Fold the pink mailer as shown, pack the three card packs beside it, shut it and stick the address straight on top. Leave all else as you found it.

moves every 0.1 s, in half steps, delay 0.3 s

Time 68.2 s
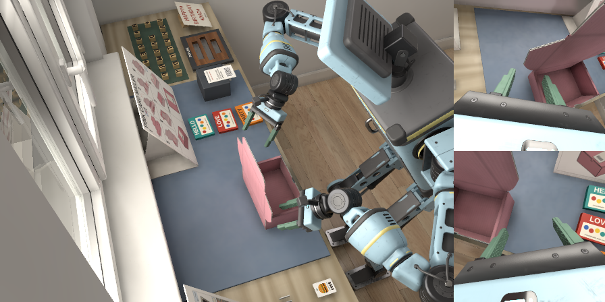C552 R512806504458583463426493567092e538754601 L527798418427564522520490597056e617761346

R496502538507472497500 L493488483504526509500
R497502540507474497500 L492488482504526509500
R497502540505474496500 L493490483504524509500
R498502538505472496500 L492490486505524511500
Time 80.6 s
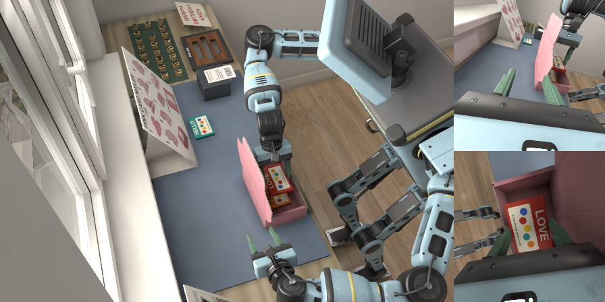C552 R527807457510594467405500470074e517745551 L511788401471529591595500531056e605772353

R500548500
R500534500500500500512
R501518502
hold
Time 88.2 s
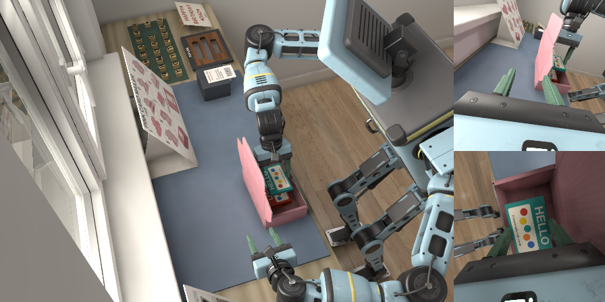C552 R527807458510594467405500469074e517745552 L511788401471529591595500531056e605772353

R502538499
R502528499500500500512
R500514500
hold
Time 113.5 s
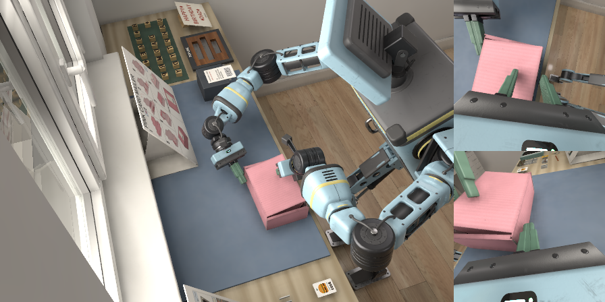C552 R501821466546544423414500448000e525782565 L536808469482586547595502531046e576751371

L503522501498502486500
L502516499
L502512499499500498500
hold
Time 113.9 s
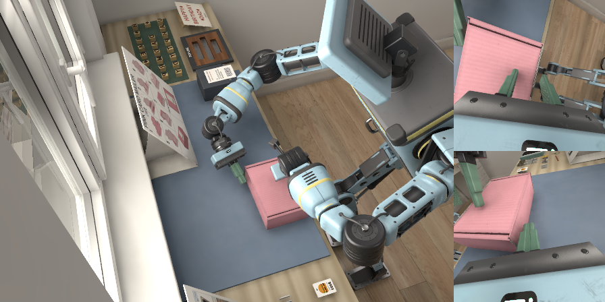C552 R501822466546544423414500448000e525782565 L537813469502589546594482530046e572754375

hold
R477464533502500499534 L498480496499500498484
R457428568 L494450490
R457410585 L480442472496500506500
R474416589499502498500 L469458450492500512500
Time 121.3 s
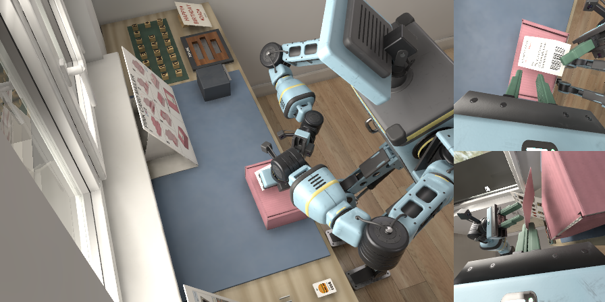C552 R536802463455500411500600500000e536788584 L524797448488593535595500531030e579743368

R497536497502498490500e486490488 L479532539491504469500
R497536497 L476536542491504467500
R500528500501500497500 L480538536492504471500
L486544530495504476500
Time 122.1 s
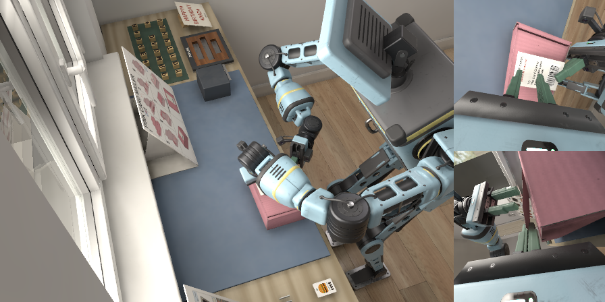C552 R536810463455504411505600502000e535788582 L518808459519594528592473528030e564749388

hold
L502516499
hold
hold
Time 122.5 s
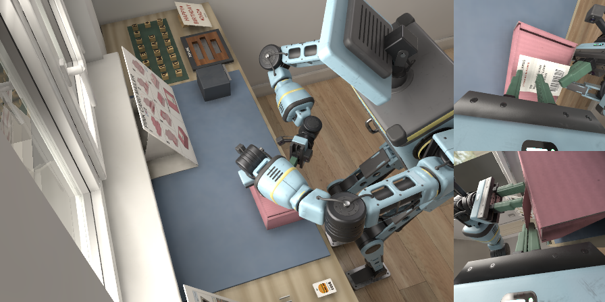C552 R535810463455504411505600502000e534788581 L518812459519594528592473528029e563752390

R502494499498500501514
R502490499
R503492501
R503496501
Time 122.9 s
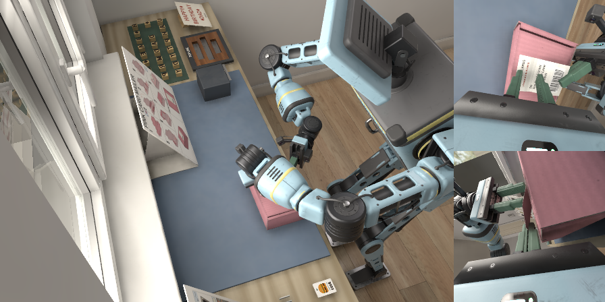C552 R535810463455504411505600502000e534788581 L518812459519594528592473528029e563752390

R520496507
R533490517500498500500 L500512500500500500497
R514474544500488500500 L502500499498500505500
R484456567500478500540 L504490500495500513490
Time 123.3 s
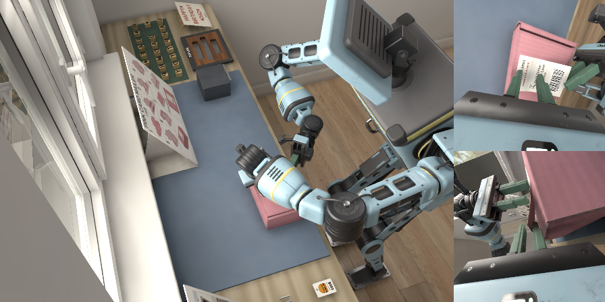C552 R537808463455503411505600501014e534788581 L518812459519594528592473528029e563752390

R463450578500476500540 L515490505492500523500
R453452574500480500531 L525496509492500527500
R450460562500486500500 L529502507494500526500
R452468552500490500500 L524504505494500522500
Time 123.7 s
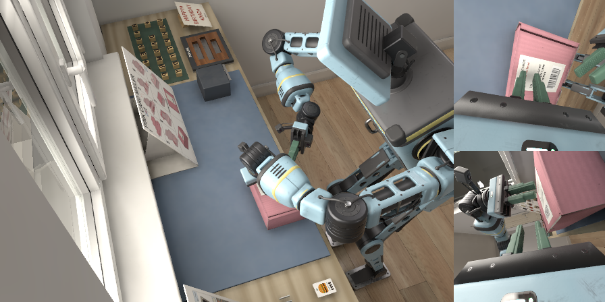C552 R538802474464503407505600502031e538780594 L518811459512596525594481529016e563750389

R454472547498492501500 L519504505494500518500
R459474543500494500500 L512510504496500510500e503488497
R463478537500494500500 L503516503e500498500
R464478534499494498500 L500520500e497510503
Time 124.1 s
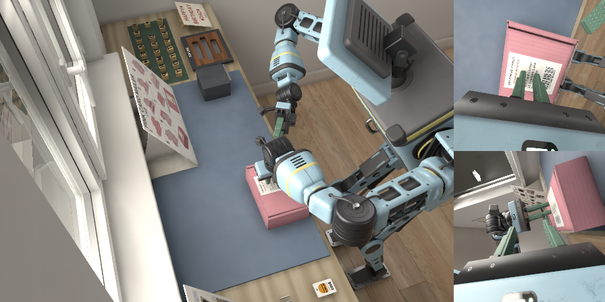C552 R527793487474504404504600503055e550766611 L524812461494598520596500529016e566745384

R475484528499496498500 L500518500e501510497
R488492514e509494505 Le500506500
L500506500
L500492500
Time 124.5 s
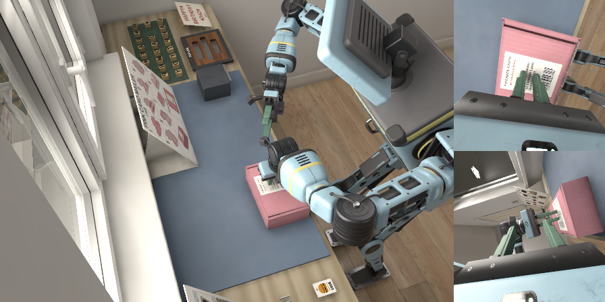C552 R519788496477504403504600503055e556760617 L525814461490598519596504529015e566744384

L498484510502500499532
L493486525
L492504527
L495524515
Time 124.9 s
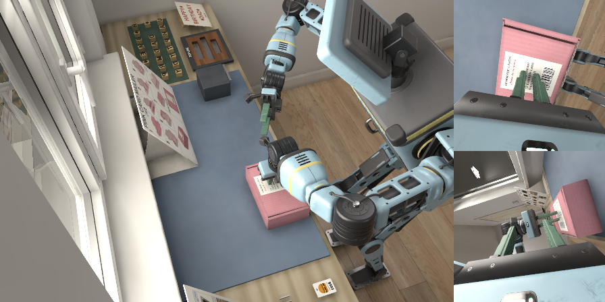C552 R518788497478504403505600503055e557759617 L525813461491598519596503529016e566744384

L499526503
hold
L502506499
L502492499
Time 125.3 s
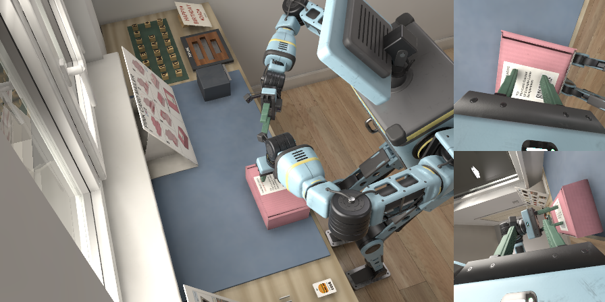C552 R518788497478504403504600503055e557759617 L524814466490598519596504529047e564745388

L508486482499500498530
L516486450
L516502444
L509522468
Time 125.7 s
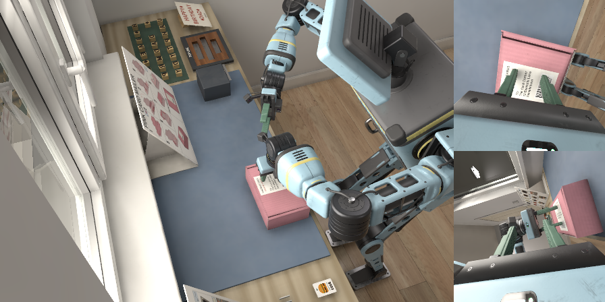C552 R518788497478504403505600503055e557759617 L524813465491598519596503529047e564745388

L504526494e501508497
L501514502e496500506
R498502501 L501506502
L501492502
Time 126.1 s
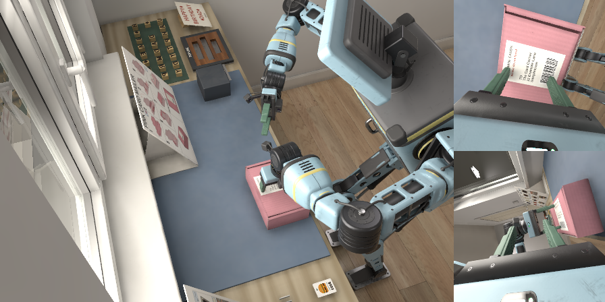C552 R518787496478504403504600503055e557759617 L527814457490598519595504529077e569745380

L501464497
L504430488
L515416472506502500500
L527418461516502502500
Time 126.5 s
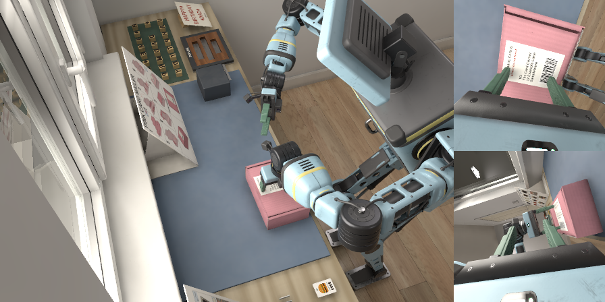C552 R518788497478504403505600503055e557759617 L527813457491598519596503529077e569744380

L532426452520500502500e567486427
L535430449522500502500e574490428
L530448462518500501500e560494447
L516476481
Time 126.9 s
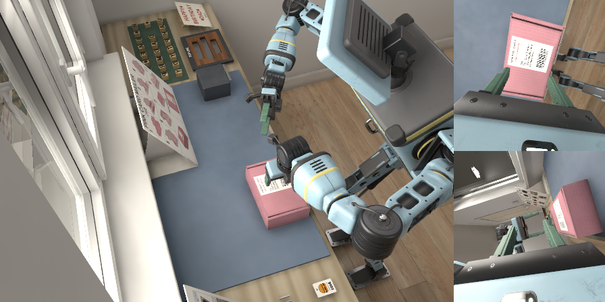C552 R518788497478504403504600503055e557759617 L531795450490596526596502529077e576738372

hold
hold
hold
hold
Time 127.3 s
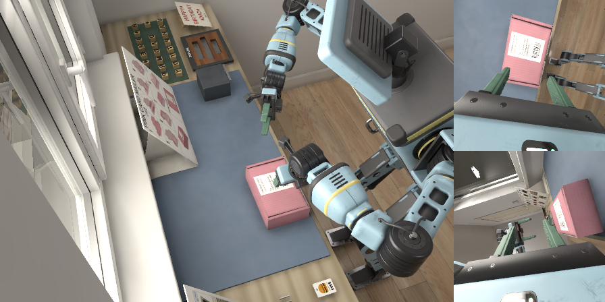C552 R518788496478504403504600503055e557759617 L536786443489593536596500529077e588736361

hold
hold
hold
hold
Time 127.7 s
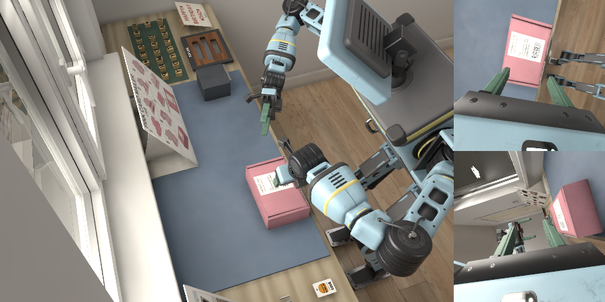C552 R518788496478504403504600503055e557759617 L536786443489593536596500529077e588736361

hold
hold
hold
hold
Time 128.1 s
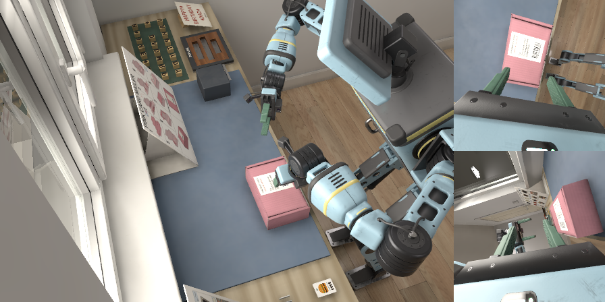C552 R518788497478504403504600503055e557759617 L536787443489593536596500529077e588736361

done
